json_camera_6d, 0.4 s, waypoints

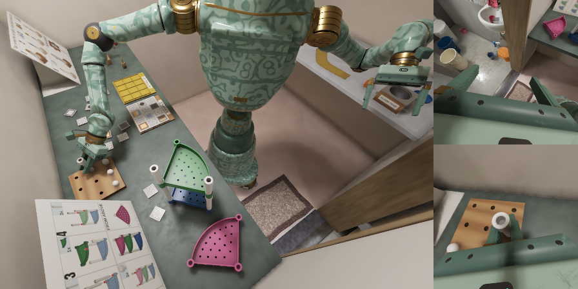R -521 96 765, -43 89 16, -84 -46 29, 16. L 523 -110 591, -20 97 14, -83 -25 50, 110. Base. Camera 754, 3 -56 -83
{"right": {"position": [-0.521, 0.096, 0.765], "rotation": [-0.328, 0.005, -0.945, -0.839, -0.461, 0.289], "gripper": 0.016}, "left": {"position": [0.523, -0.110, 0.591], "rotation": [-0.516, 0.021, -0.856, -0.833, -0.246, 0.496], "gripper": 0.110}, "base": [0.000, 0.000, 0.000]}

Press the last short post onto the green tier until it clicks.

{"right": {"position": [-0.517, 0.082, 0.745], "rotation": [-0.330, 0.003, -0.944, -0.836, -0.464, 0.291], "gripper": 0.000}, "left": {"position": [0.524, -0.110, 0.591], "rotation": [-0.516, 0.021, -0.856, -0.833, -0.246, 0.496], "gripper": 0.110}, "base": [0.000, 0.000, 0.000]}
